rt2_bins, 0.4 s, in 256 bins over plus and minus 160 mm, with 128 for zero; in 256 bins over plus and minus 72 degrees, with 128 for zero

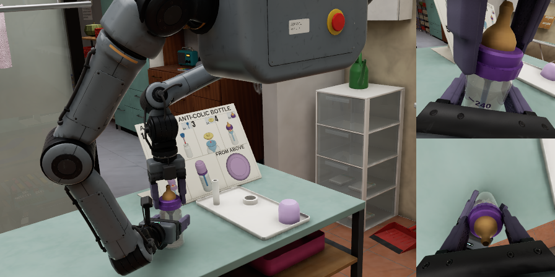R 354 86 131, 0 0 -100, -29 -96 0, 63. L 365 70 67, 57 -81 -14, -82 -57 0, 65. Base. Camera -696 661 654, 79 -54 -28, -58 -81 -6

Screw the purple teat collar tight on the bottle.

0 128 128 128 128 127 44 110 128 128 128 128 128 128 105 128 128 128
